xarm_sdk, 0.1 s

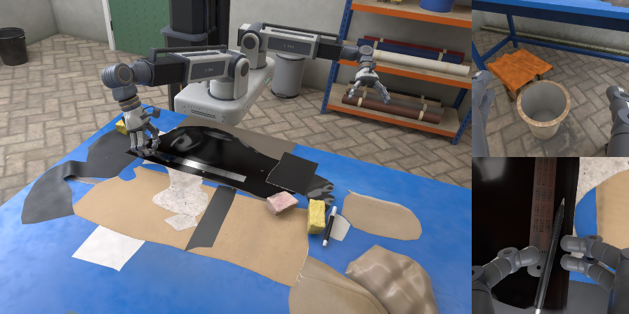R 28 -697 15, 42 -7 -90, 12 -98 13, 21, tips 0 -20 130, 12 18 130, -12 18 131. L 615 -8 7, 26 -88 -39, -96 -27 -1, 126, tips 0 75 145, 12 -74 147, -12 -74 147. Camera 546 -1435 690, -25 75 -61, 93 36 6
right.set_servo_cartesian([28.0, -697.5, 14.6, 171.5, -24.0, 10.5])
right.set_gripper_position(141)
right.move_thumb(0.0, -19.9, 129.8)
right.move_index(11.5, 18.3, 130.5)
right.move_middle(-11.5, 18.1, 130.9)
left.set_servo_cartesian([615.4, -7.7, 7.3, -178.2, -67.1, -75.8])
left.set_gripper_position(850)
left.move_thumb(0.0, 75.2, 145.4)
left.move_index(11.5, -74.1, 146.5)
left.move_middle(-11.5, -74.1, 146.5)

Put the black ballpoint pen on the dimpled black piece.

right.set_servo_cartesian([28.0, -697.0, 9.4, 171.5, -24.0, 10.5])
right.set_gripper_position(143)
right.move_thumb(0.0, -20.1, 130.0)
right.move_index(11.5, 18.8, 131.0)
right.move_middle(-11.5, 17.7, 130.7)
left.set_servo_cartesian([615.6, -7.7, 7.2, -178.3, -67.1, -75.7])
